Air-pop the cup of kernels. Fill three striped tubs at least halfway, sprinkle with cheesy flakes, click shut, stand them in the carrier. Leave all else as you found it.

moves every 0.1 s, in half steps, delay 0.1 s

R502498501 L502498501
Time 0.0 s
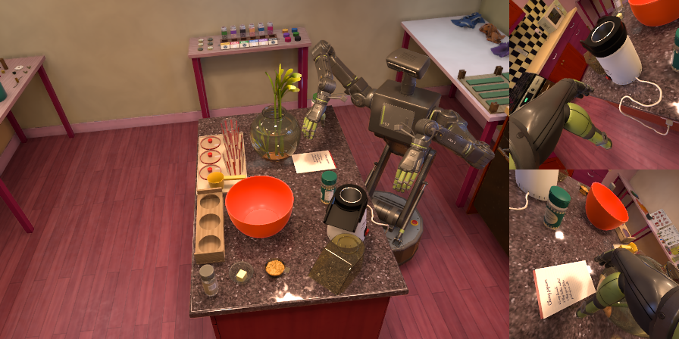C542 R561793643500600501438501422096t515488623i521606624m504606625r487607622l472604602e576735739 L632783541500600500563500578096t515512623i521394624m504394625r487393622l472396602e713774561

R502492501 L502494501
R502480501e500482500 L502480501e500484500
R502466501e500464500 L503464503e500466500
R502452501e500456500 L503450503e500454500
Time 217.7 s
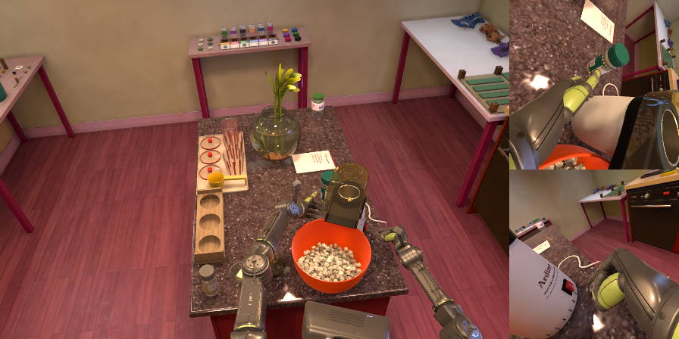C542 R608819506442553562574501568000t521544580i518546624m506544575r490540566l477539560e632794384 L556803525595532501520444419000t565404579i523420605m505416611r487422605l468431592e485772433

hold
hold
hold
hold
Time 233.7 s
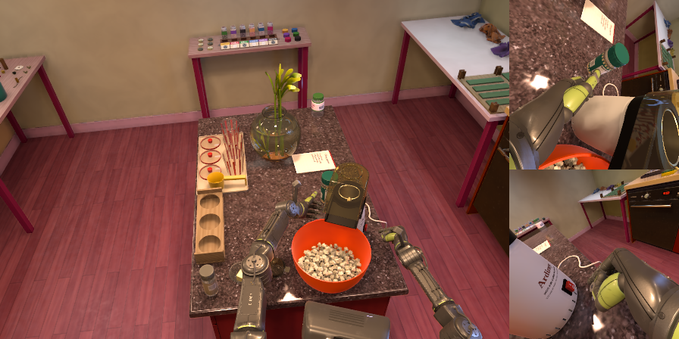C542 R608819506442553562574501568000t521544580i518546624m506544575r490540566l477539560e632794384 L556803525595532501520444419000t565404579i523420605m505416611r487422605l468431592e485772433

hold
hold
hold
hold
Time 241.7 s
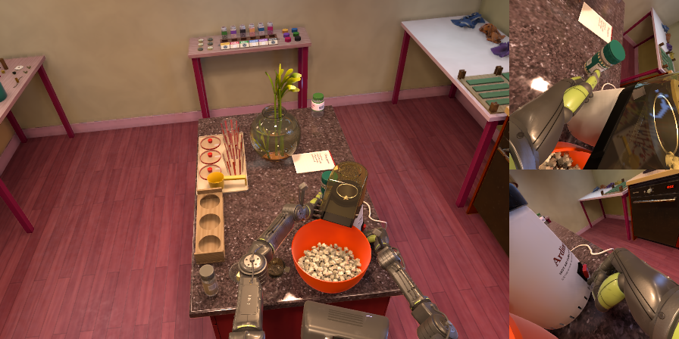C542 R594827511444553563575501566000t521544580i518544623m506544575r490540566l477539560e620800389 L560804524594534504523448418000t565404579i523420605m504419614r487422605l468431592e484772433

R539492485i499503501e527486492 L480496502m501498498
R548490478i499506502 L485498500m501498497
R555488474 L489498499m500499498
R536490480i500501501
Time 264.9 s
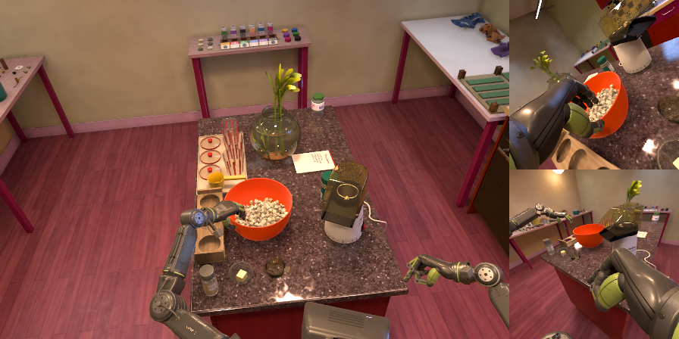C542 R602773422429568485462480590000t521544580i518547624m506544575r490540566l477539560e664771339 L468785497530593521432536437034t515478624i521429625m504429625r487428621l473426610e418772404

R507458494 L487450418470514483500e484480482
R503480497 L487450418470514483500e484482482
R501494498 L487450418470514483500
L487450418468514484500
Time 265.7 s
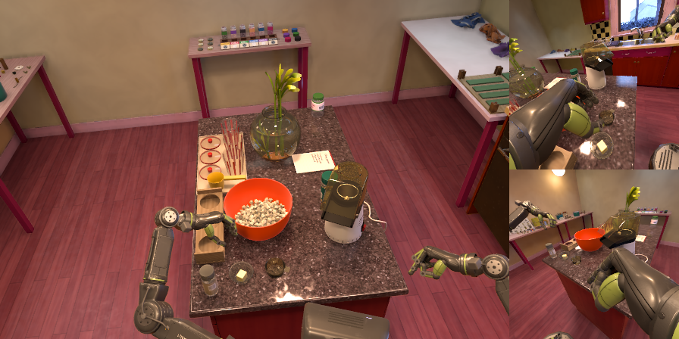C542 R603764421429569485462480590000t521544580i518547624m506544575r490540566l477539560e664769340 L463764461551582474427525437034t515478624i521429625m504429625r487428621l473426610e411766394

L490458426473512487500
L492468444478510489500
L496478464485508492500
L499488482493504496500
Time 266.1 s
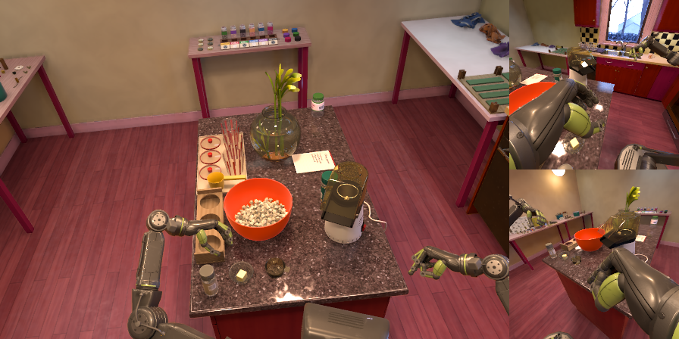C542 R603764421429569485462480590000t521544580i518547624m506544575r490540566l477539560e664769340 L461756445555571455423521439034t515478624i521429625m504429625r487428621l473426610e408765389

hold
hold
hold
B499502499
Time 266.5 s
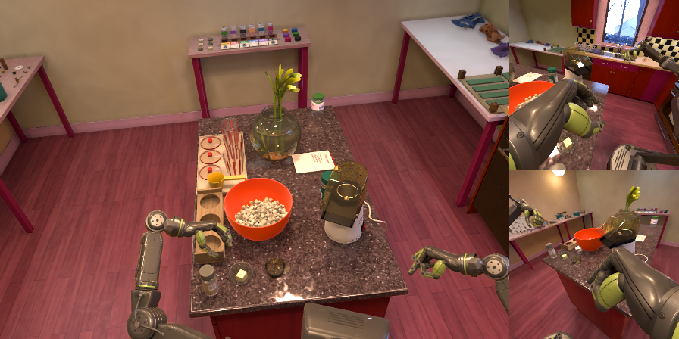C542 R603764421429569485462480590000t521544580i518547624m506544575r490540566l477539560e664769341 L460754443555568452423520440034t515478624i521429625m504429625r487428621l473426610e408765388

B497507497
B495515493
R493496498500500500500 B492523489
B489531485
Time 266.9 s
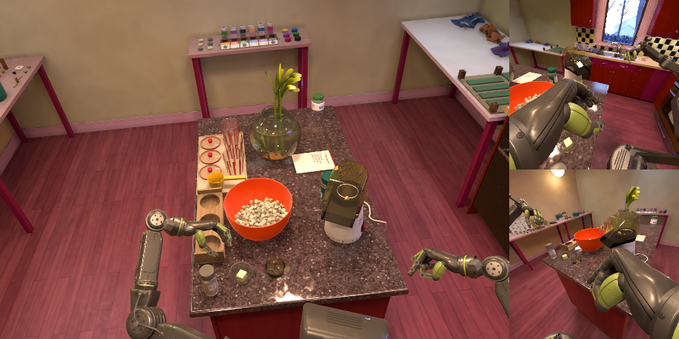C542 R602765420428568486463480591000t521544580i518547624m506544575r490540566l477539560e661769339 L460754443554568451422520440034t515478624i521429625m504429625r487428621l473426610e405765389

B486538482
R495496497 B484544479
B482549477
B481553475
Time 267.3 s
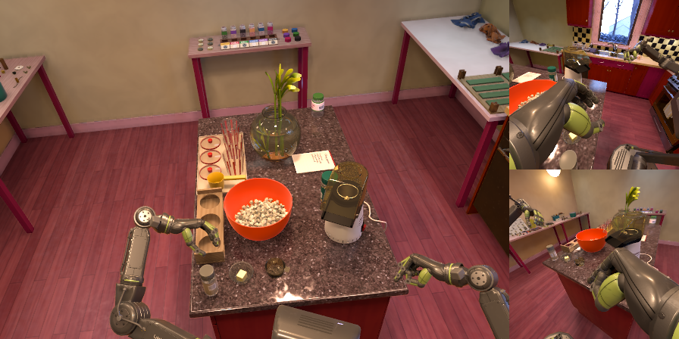C542 R589764415428568490468480593000t521544580i518547624m506544575r490540566l477539560e644769331 L448754445552568448419520445034t515478624i521429625m504429625r487428621l473426610e392764394

B480557473
B479559472
B478561471
B478562470
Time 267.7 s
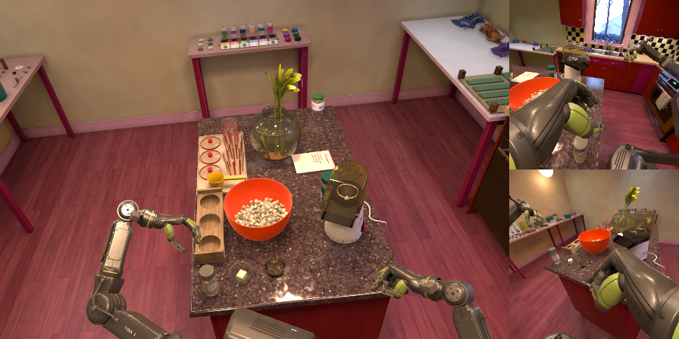C542 R570764408427568496476480595000t521544580i518547624m506544575r490540566l477539560e618769320 L432754450548568444415520451034t515478624i521429625m504429625r487428621l473426610e372765403

B478562470
B479560471
B480557473
B481554475
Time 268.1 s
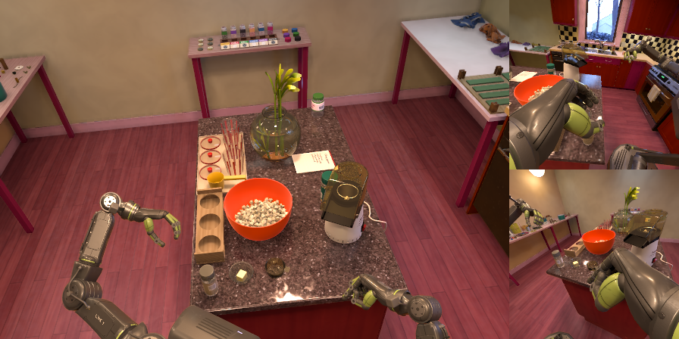C542 R547764402427568502484480597000t521544580i518547624m506544575r490540566l477539560e588769310 L413754456543568440411520459034t515478624i521429625m504429625r487428621l473426610e350765415

B482550477
B484544479
B486538481
B488532485
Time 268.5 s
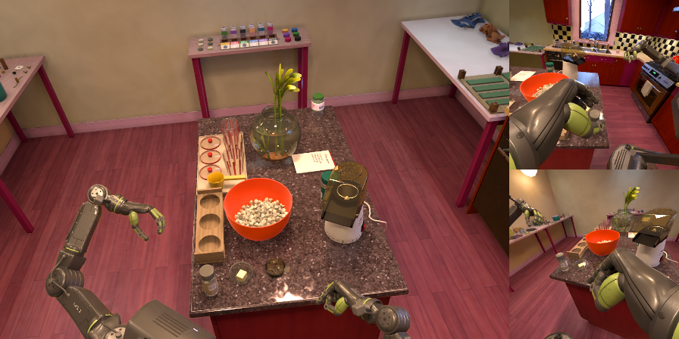C542 R529764399428569507491480598000t521544580i518547624m506544575r490540566l477539560e563769304 L399754463538568437408520466034t515478624i521429625m504429625r487428621l473426610e334765427

B491525488
B494516492
B497508496
B499504498
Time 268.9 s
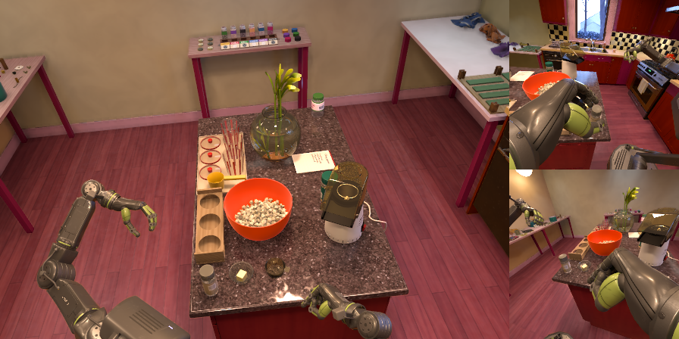C542 R519764398428569510495480598000t521544580i518547624m506544575r490540566l477539560e550769301 L392754466536568436407520469034t515478624i521429625m504429625r487428621l473426610e326765433

B499506496
B498513492
B496520488
B495527483
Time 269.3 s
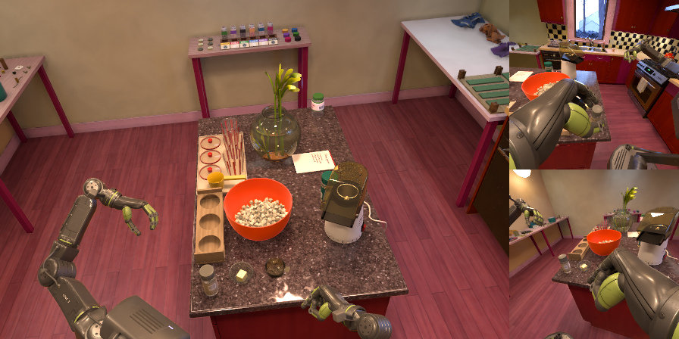C542 R520765397427568511497480598000t521544580i518547624m506544575r490540566l477539560e547769301 L394754467534568436406520471034t515478624i521429625m504429625r487428621l473426610e324765435

B494534479
B494540476
B493545473
B493549470
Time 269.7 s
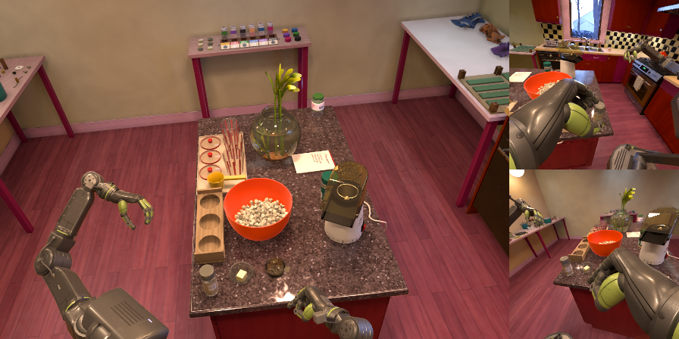C542 R509764397429568516502480598000t521544580i518547624m506544575r490540566l477539560e531769300 L387754475531568434405520476034t515478624i521429625m504429625r487428621l473426610e317765447

B492553467
B492557465
B491559463
B491561462
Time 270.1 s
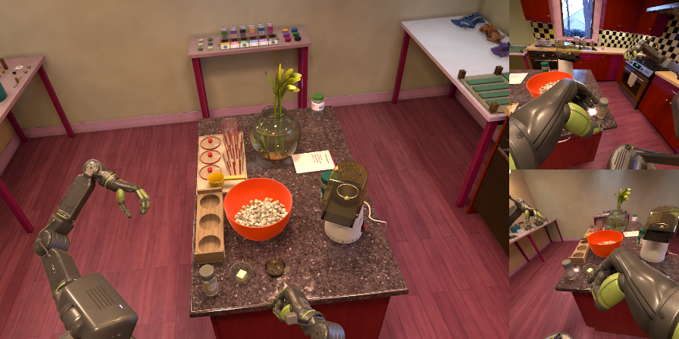C542 R494764399430568523512480597000t521544580i518547624m506544575r490540566l477539560e506769299 L380754488524568431403520486034t515478624i521429625m504429625r487428621l473426610e308765467

B491562462
B491562462
B491562462
B492561462
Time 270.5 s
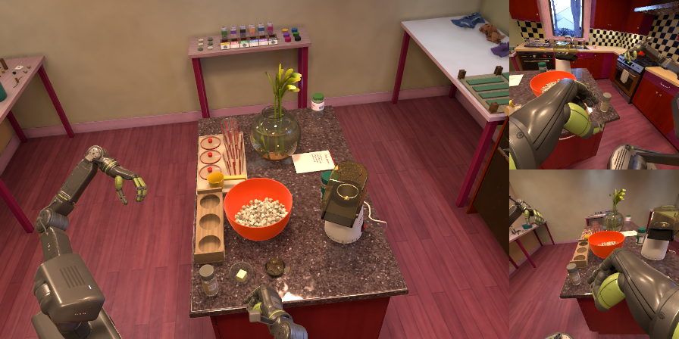C542 R476764403434568530523480595000t521544580i518547624m506544575r490540566l477539560e477769302 L373754505516568428402520497034t515478624i521429625m504429625r487428621l473426610e299765492

B492558464
B492555466
B492552468
B493548471
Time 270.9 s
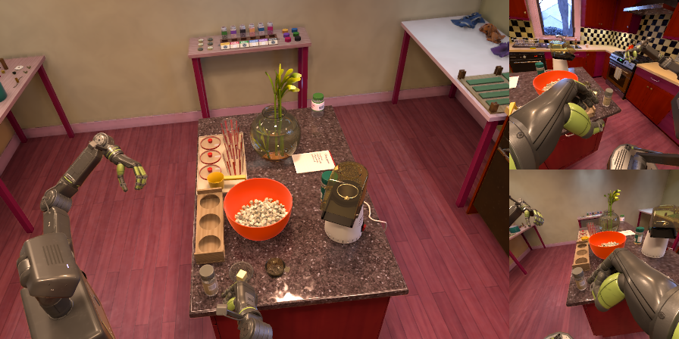C542 R460764409437568537533480592000t521544580i518547624m506544575r490540566l477539560e450769308 L369754522508568427402520508034t515478624i521429625m504429625r487428621l473426610e294765517

B493542474
B494536477
B495531481
B496525485
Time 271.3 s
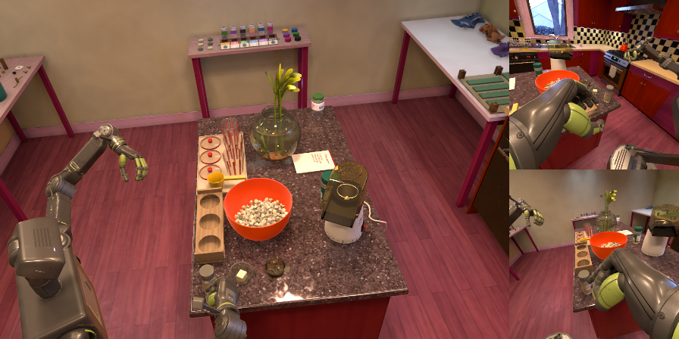C542 R448764414441569542541480589000t521544580i518547624m506544575r490540566l477539560e430769314 L367754534502568427403520516034t515478624i521429625m504429625r487428621l473426610e292765535

B497517489
B498510494
B500505498
B501504498
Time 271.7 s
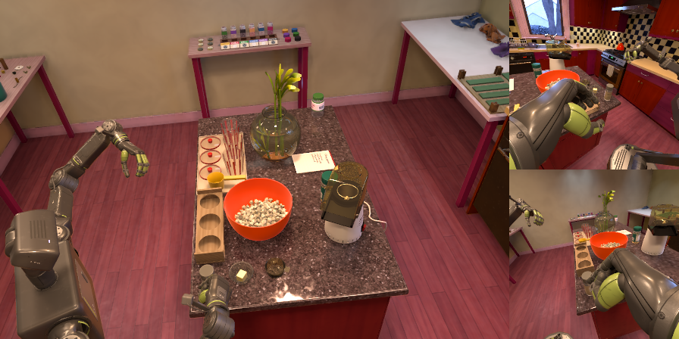C542 R443764417442569544544480588000t521544580i518547624m506544575r490540566l477539560e422769317 L367754539499568427404520519034t515478624i521429625m504429625r487428621l473426610e292765543

B503509495
B504517491
B506524488
B508530485
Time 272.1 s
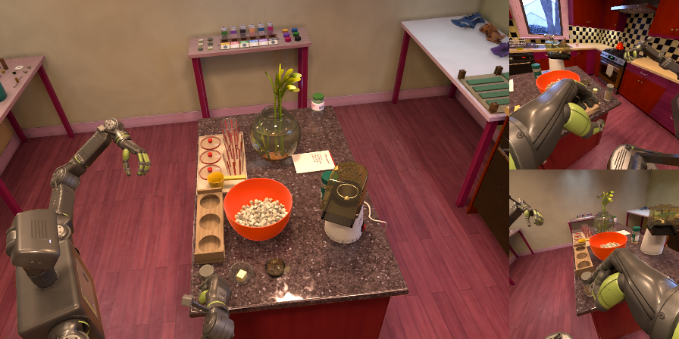C542 R443764417443568546545480587000t521544580i518547624m506544575r490540566l477539560e420769320 L369754540498568427404520521034t515478624i521429625m504429625r487428621l473426610e293765547

B511536482
B512541479
B513546477
B514550475
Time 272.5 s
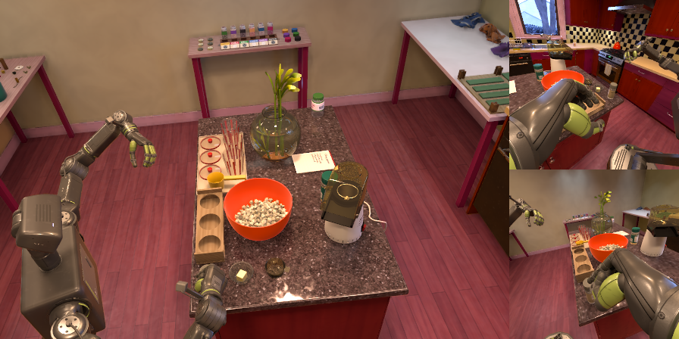C542 R440764428445568548550480584000t521544580i518547624m506544575r490540566l477539560e412769331 L372754555494568427405520526034t515478624i521429625m504429625r487428621l473426610e297765564

B516554473
B517557471
B518559470
B518560469
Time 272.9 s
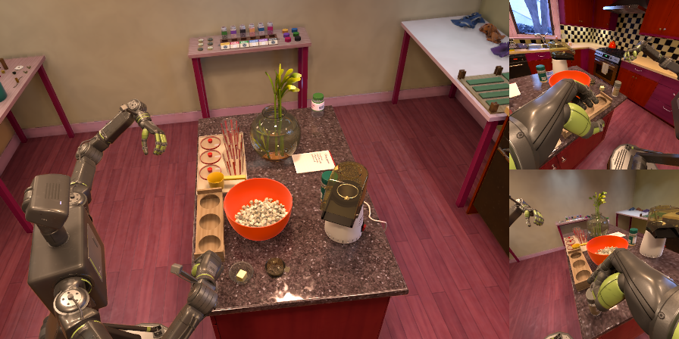C542 R437764442449568553557480580000t521544580i518547624m506544575r490540566l477539560e402769348 L380754574489568428408520533034t515478624i521429625m504429625r487428621l473426610e306765590

B518562469
B519563469
B519562469
B518560469
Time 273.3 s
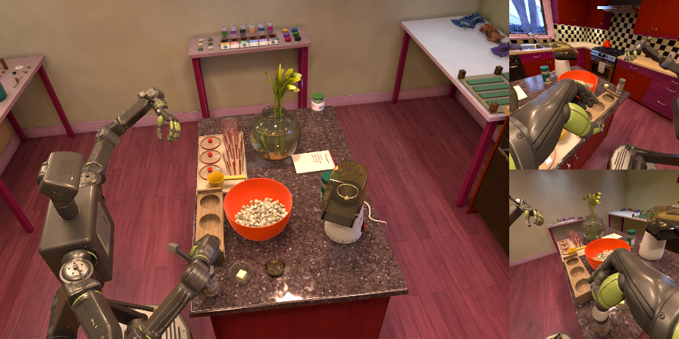C542 R436764460455568557564480574000t521544580i518547624m506544575r490540566l477539560e391769369 L391754597482568429411520542034t515478624i521429625m504429625r487428621l473426610e319765619

B517558470
B517556471
B516553473
B514549475
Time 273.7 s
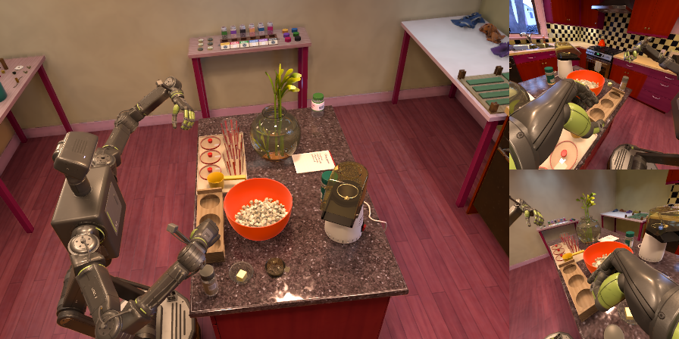C542 R436764476460568561570480568000t521544580i518547624m506544575r490540566l477539560e383769390 L403754617475568431416520550034t515478624i521429625m504429625r487428621l473426610e334765646

B513545478
B511540480
B509534483
B508528486
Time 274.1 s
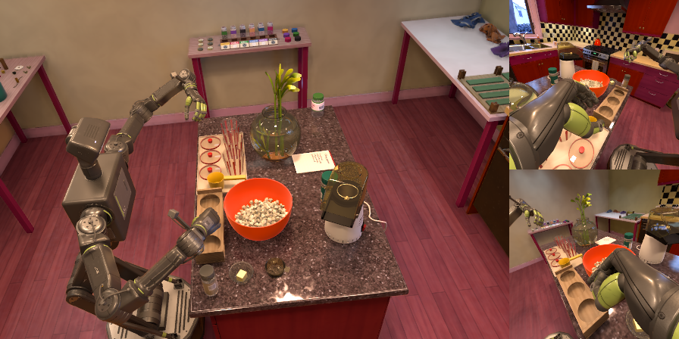C542 R437764490464568564575480563000t521544580i518547624m506544575r490540566l477539560e378769407 L414754632470568433419520556034t515478624i521429625m504429625r487428621l473426610e347765665

B506522489
B504515492
B503509495
hold
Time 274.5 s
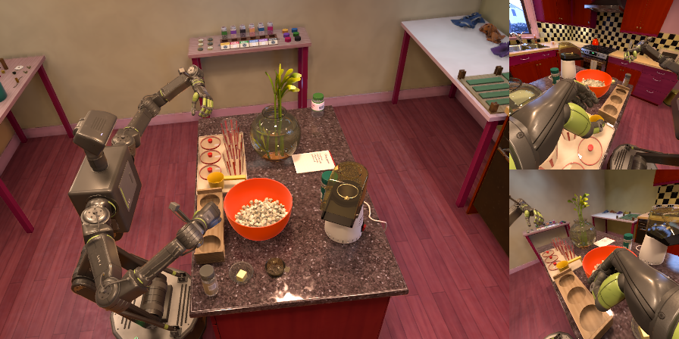C542 R437764496467568565577480560000t521544580i518547624m506544575r490540566l477539560e375769415 L420754639468568434421520558034t515478624i521429625m504429625r487428621l473426610e354765675

hold
hold
hold
hold
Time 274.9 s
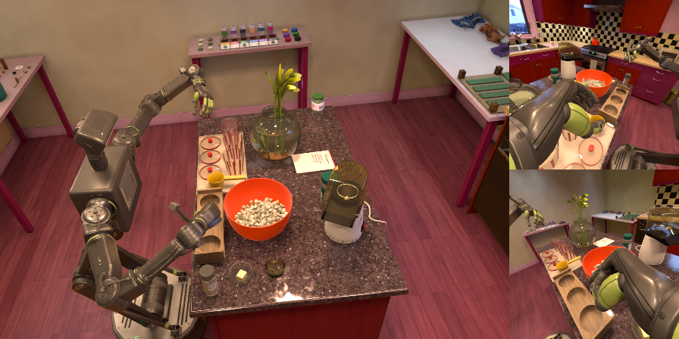C542 R437764495467568565577480560000t521544580i518547624m506544575r490540566l477539560e375769416 L421754639468568434422520559034t515478624i521429625m504429625r487428621l473426610e354765675

hold
hold
hold
hold
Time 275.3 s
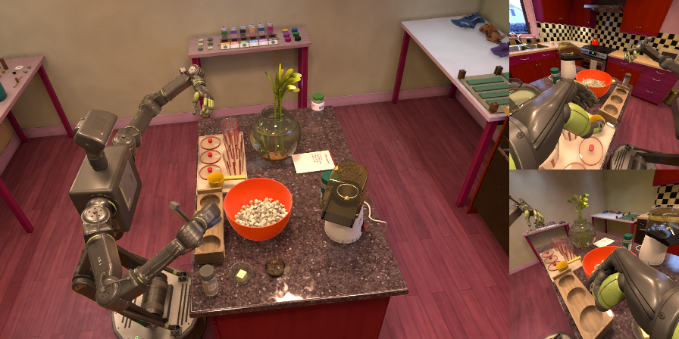C542 R437764496467568565577480560000t521544580i518547624m506544575r490540566l477539560e376769416 L421754639468568434421520559034t515478624i521429625m504429625r487428621l473426610e354765675

E506501
E527504
E559510
E590515
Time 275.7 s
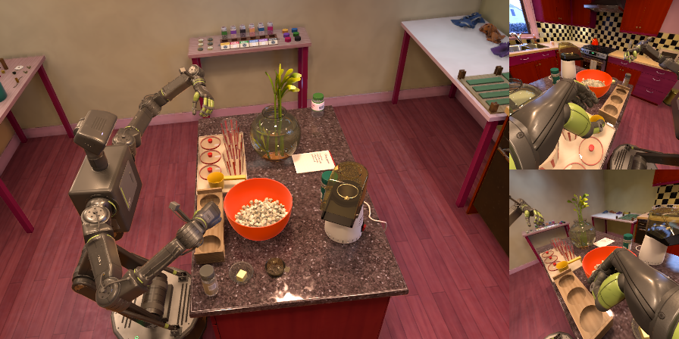C542 R437764496467568565577480560000t521544580i518547624m506544575r490540566l477539560e376769416 L421754639468568434422520559034t515478624i521429625m504429625r487428621l473426610e354765675

E608519
E606518
E585515
hold
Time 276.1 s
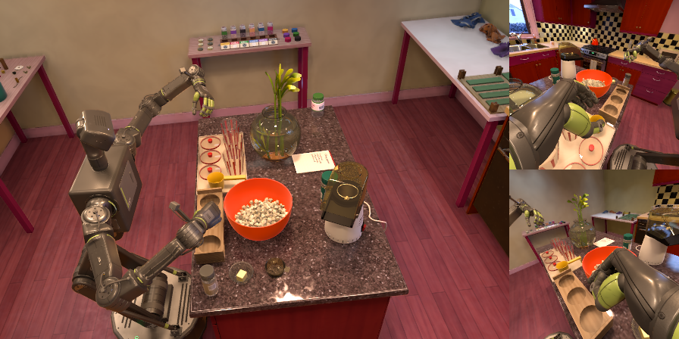C542 R437764496467568565577480560000t521544580i518547624m506544575r490540566l477539560e376769416 L421754639468568434421520559034t515478624i521429625m504429625r487428621l473426610e354765675

hold
hold
hold
hold
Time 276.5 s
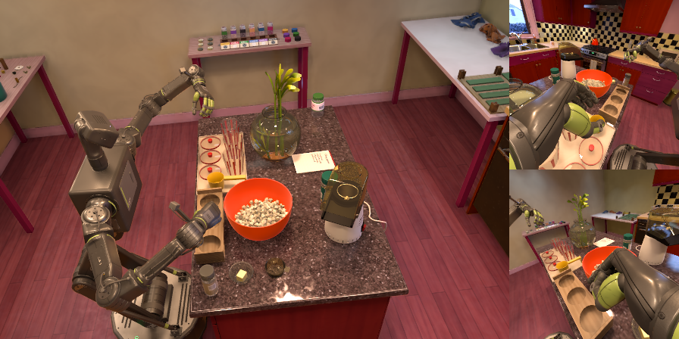C542 R437764496467568565577480560000t521544580i518547624m506544575r490540566l477539560e376769416 L421754639468568434421520559034t515478624i521429625m504429625r487428621l473426610e354765675

hold
hold
Ri499502501
Rt500500511i499513503m500500506
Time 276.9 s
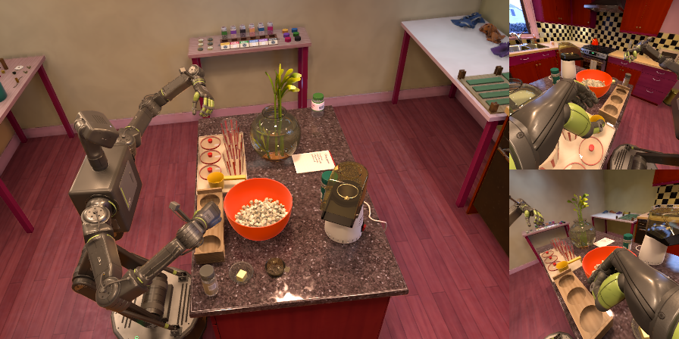C542 R437764496467568565577480560000t521544580i518547624m506544575r490540566l477539560e376769416 L421754639468568434421520559034t515478624i521429625m504429625r487428621l473426610e354765675

Rt498488533i500528505m499508527
Rt495462543i503544502m499534546l501500500
Rt495450531i504540499m500556542
Rt497458511i506531495m501549522
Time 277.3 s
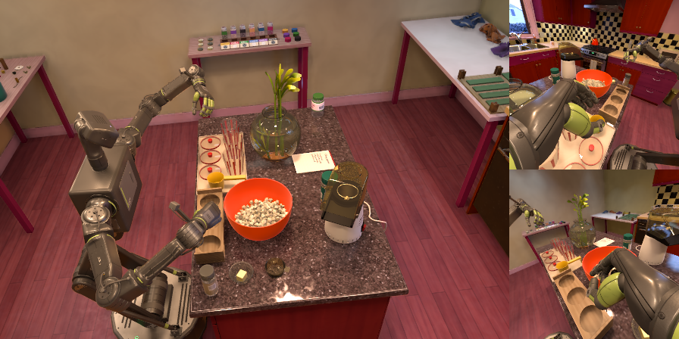C542 R437764496467568565577480560015t519533613i517575629m505551603r490540566l478539560e376769416 L421754639468568434421520559034t515478624i521429625m504429625r487428621l473426610e354765675

Rt499476499m502532505
Rt500489498m501514500
hold
hold
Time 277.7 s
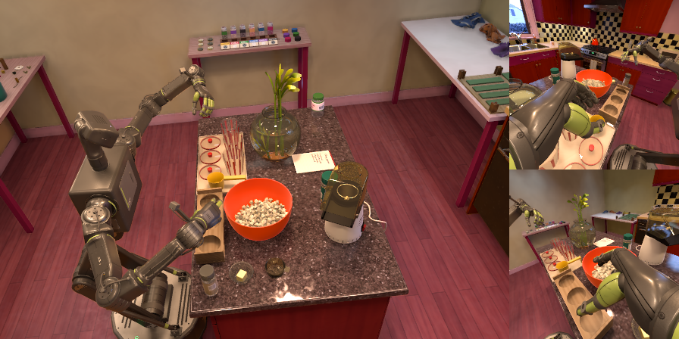C542 R437764496467568565577480560096t515490624i523602625m506604626r490540566l478539560e376769416 L421754639468568434421520559034t515478624i521429625m504429625r487428621l473426610e354765675

R491498513498500496500t499511501i501493500m500492499 Lt500509500i500491500m500491500r500491500l500491500
R481498533496502492500i501489500m500488499 L497500498t500521500i500479500m500481500r500480500l500480498
R469500561492502487500t500514501m500489500 Lt501528501i500470500m500472501r500477501l499474494
R460500582489504485500t500512500i500490499m500487500 L494500498500498500500t501522500m500476500r500481500l500481494
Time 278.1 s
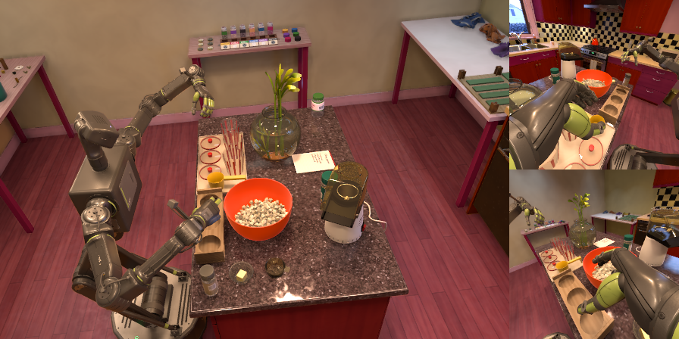C542 R436764499469570564577479560086t515497624i524596626m506599625r490540566l478539560e376769416 L421754639468568434422520559051t515486624i521420626m504420625r487419622l473417610e354765676

R453500594487504481500t500512500i500488500m500487500 Lt500513499r500488499
R451500598488504479500t500512500i500487500m500488500 Lr500492499
R452500600488504479500t500511500i500489500m500488500e548476526
R452500600488504479500t500503500i500499500m500499500l501500499e558466539
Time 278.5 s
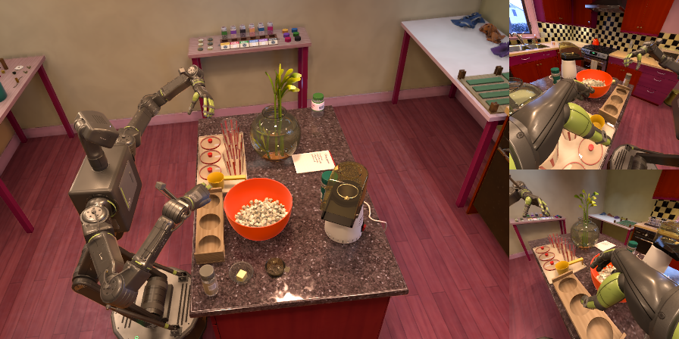C542 R427766519481580557576475560057t515511625i524582625m506583625r490540566l478539560e380767418 L420755639468568434421520558096t515509624i522397625m504397626r487399621l473399604e353764676

R452500600487504481500t500501500i500497500m500497500e569460548 Ll499498499
R451502598487504481500i500499500
R450502599488504479500t500506499i499495499m500495499r500500499l500500499
R453504599488504479500t500503500i500499500m500497500r500500501l500500501
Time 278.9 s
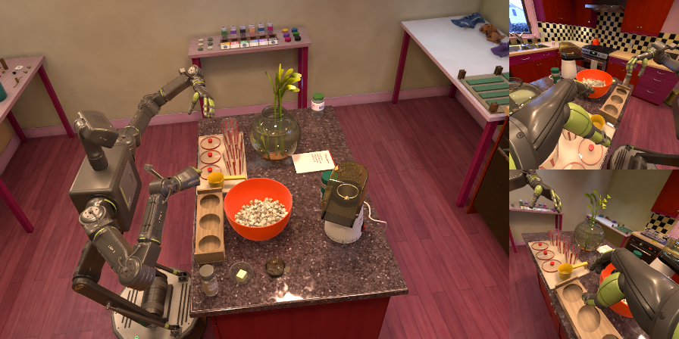C542 R418767540495587549573470561047t515515625i524577625m506578625r490540566l479539559e395758429 L420755639468568434421520558096t515509624i522397625m504396626r487397621l472398604e353764676

R465516592487504481500t500506499i500497500m500498500r501500500l501500500
R476532583488504482500t500499500i500501500m500501500r500500501l501500500
R493554573491504484500t500499500m500500501
R509572565493504485500i500501500e539518591
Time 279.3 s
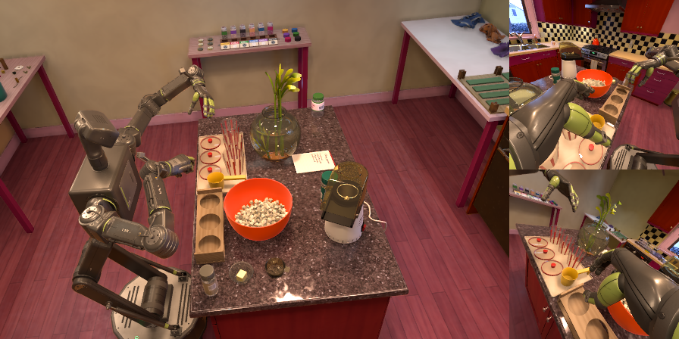C542 R411772561509591539570466563040t515520624i524574625m506575625r490540566l479539560e412750453 L420755639468568434421520558096t515509624i522397625m504396626r487397621l472397603e353764676

R516582560492504487500m500499500
R516586560490502486500 L498496496
R516586560490502486500
R516584560492502487500e514546581
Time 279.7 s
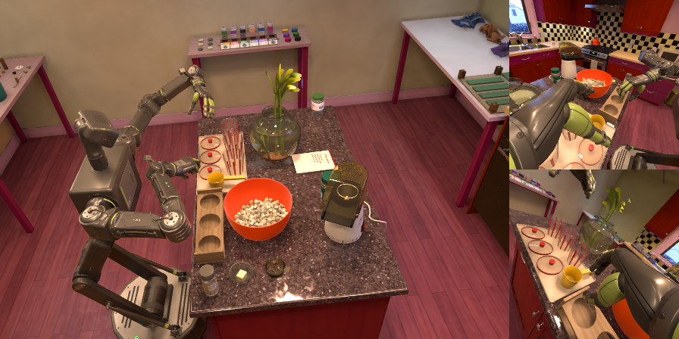C542 R414789575519592533568463563042t515518624i524575625m506575625r490540566l479539559e419756472 L420755639468568434421520558096t515509624i522397625m504396626r487397621l472397603e353764676

R517582553494502488500e508542569 Le500502500
R517576541496502492500e502542553
R516558526498502496500
R511538512500500497500
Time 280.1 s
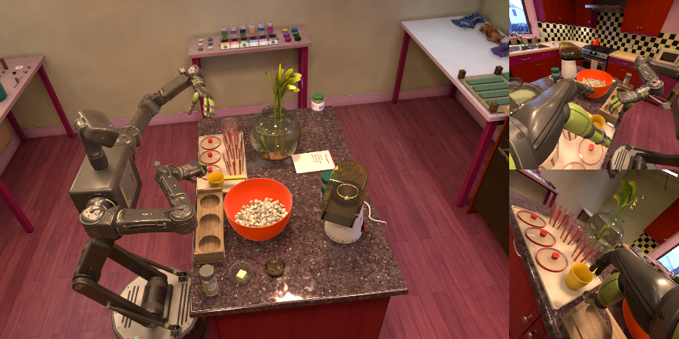C542 R419807587527592528566462565042t515518624i524575625m506575625r490540566l479539559e421766487 L420755639468568434421520558096t515509624i522397625m504396626r487397621l472397603e353764676

R503518502
hold
hold
hold
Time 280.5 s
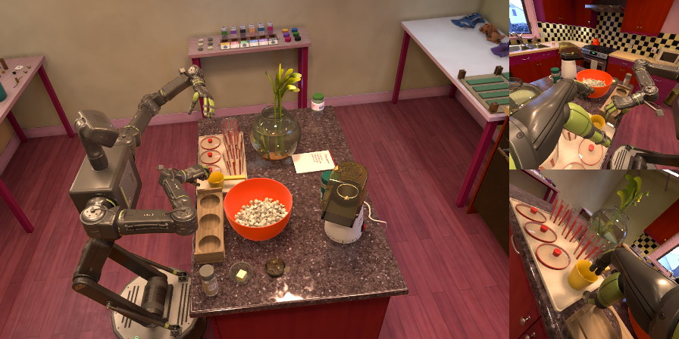C542 R421812589528592527566461565042t515518624i524575625m506575625r490540566l479539559e421770488 L420755639468568434421520558096t515509624i522397625m504396626r487397621l472397603e353764676

R498498499
R502506501
R506520502
R511532505
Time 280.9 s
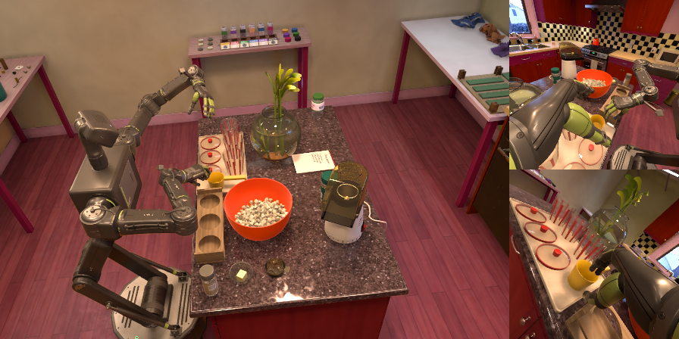C542 R421813589528592527566461565042t515518624i524575625m506575625r490540566l479539559e421770489 L420755639468568434421520558096t515509624i522397625m504396626r487397621l472397603e353764676

R516542509e496526512
R515546510e496524517
R513540509
R510532507501502498500
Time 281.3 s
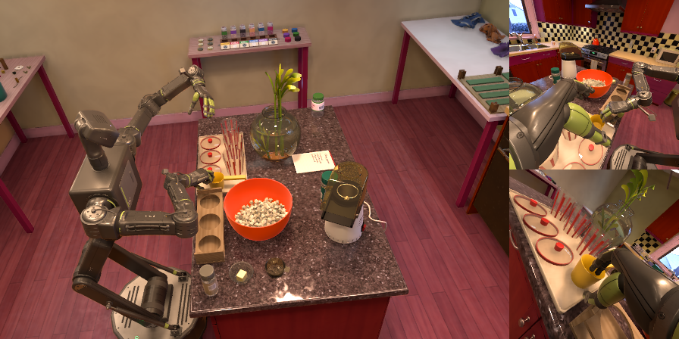C542 R424822591528592527566461565042t515518624i524575625m506575625r490540566l479539559e420775490 L420755639468568434421520558096t515509624i522397625m504396626r487397621l472397603e353764676

R507526505
R503518502500500500500
R500506500
hold
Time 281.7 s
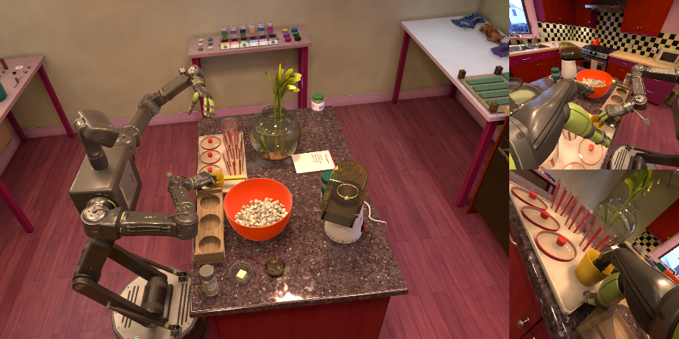C542 R426828593528592527566461564042t515518624i524575625m506575625r490540566l479539559e420780491 L420755639468568434421520558096t515509624i522397625m504396626r487397621l472397603e353764676

hold
hold
hold
hold
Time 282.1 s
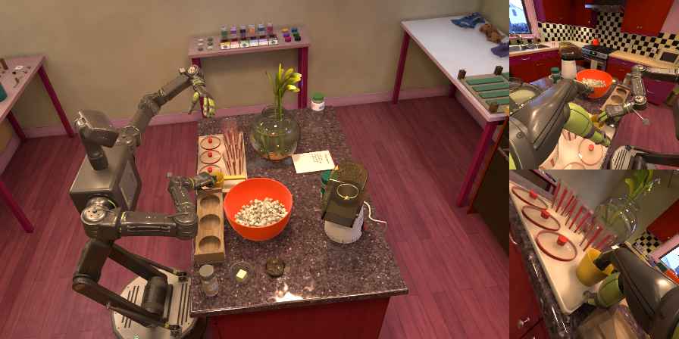C542 R426828593528592527566461564042t515518624i524575625m506575625r490540566l479539559e419780491 L420755639468568434421520558096t515509624i522397625m504396626r487397621l472397603e353764676

R498496496
hold
hold
hold
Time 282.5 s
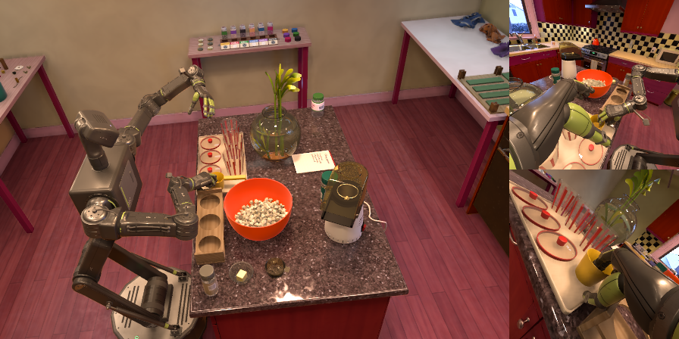C542 R426828593528592527566461564042t515518624i524575625m506575625r490540566l479539559e420780491 L420755639468568434421520558096t515509624i522397625m504396626r487397621l472397603e353764676

Ri498497501m498496501
Rt501508501
Rt501512500i498497501
Rt502516497i499497500m499496500
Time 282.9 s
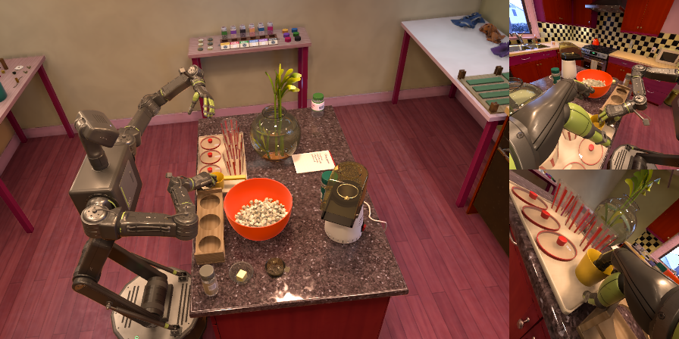C542 R426828593528592527566461564038t515520624i522573626m505572626r490540566l479539559e420780491 L420755639468568434421520558096t515509624i522397625m504396626r487397621l472397603e353764676

R498498499t502517496i500496500m500495500
Rt502516495i500495500
Rt502514496i500496500m500495500
Rt502513495i500495499m500495499
